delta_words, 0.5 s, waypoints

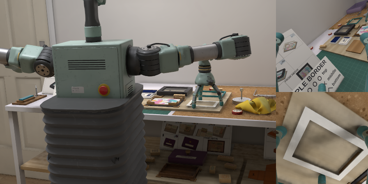R 299 486 1831, 0 100 -1, -93 0 37, 139, tips 0 -77 147, 67 38 147, -67 39 146. L -383 284 2001, 89 10 45, 46 -11 -88, 142, tips 0 82 147, 71 -41 147, -71 -41 147. Base. Camera 1313, -1 22 97, 100 5 0

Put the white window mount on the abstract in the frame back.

R down 1 away 1 tipaway 0 close 18t500506500i494497501m507496501 L right 0 tipaway 0 B500500500
